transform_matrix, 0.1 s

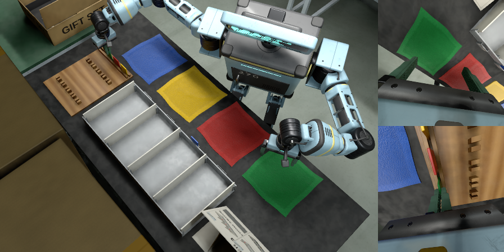R 123 -780 60, -1 -1 -100, 89 -46 0, 4. L 469 171 207, 0 0 -100, 0 -100 0, 110. Base. Camera 1140 69 1479, -46 -18 -87, -36 93 0
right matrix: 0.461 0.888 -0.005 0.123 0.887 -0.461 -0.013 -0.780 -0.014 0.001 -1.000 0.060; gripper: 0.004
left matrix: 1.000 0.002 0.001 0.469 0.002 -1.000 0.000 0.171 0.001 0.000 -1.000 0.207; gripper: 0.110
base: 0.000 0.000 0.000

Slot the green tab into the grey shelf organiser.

right matrix: 0.461 0.888 -0.006 0.123 0.887 -0.461 -0.012 -0.780 -0.014 0.000 -1.000 0.066; gripper: 0.000
